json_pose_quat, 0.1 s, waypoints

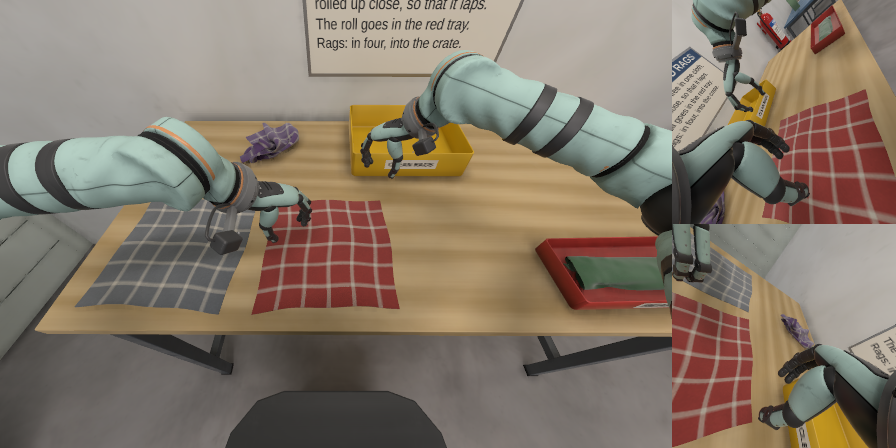R 565 -89 145, 0 0 -100, 65 76 0, 44, tips 13 11 105, 17 67 106, 3 68 106. L 417 81 134, 1 0 -100, -65 76 0, 44, tips 13 -11 105, 18 -68 105, 4 -68 105. Base. Head 0 42. Camera 166 0 468, 61 0 -79, 0 -100 0
{"right": {"position": [0.565, -0.089, 0.145], "rotation": [0.001, -0.347, -0.938, 0.002], "gripper": 0.044, "thumb": [0.013, 0.011, 0.105], "index": [0.017, 0.067, 0.106], "middle": [0.003, 0.068, 0.106]}, "left": {"position": [0.417, 0.081, 0.134], "rotation": [0.004, -0.344, 0.939, 0.000], "gripper": 0.044, "thumb": [0.013, -0.011, 0.105], "index": [0.018, -0.068, 0.105], "middle": [0.004, -0.068, 0.105]}, "base": [0.000, 0.000, 0.000], "head": [0.001, 0.734]}

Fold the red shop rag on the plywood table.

{"right": {"position": [0.568, -0.076, 0.137], "rotation": [-0.001, -0.311, -0.951, -0.001], "index": [0.017, 0.066, 0.106], "middle": [0.003, 0.068, 0.105]}, "left": {"position": [0.408, 0.075, 0.127], "rotation": [0.000, -0.307, 0.952, 0.001]}, "head": [0.001, 0.731]}
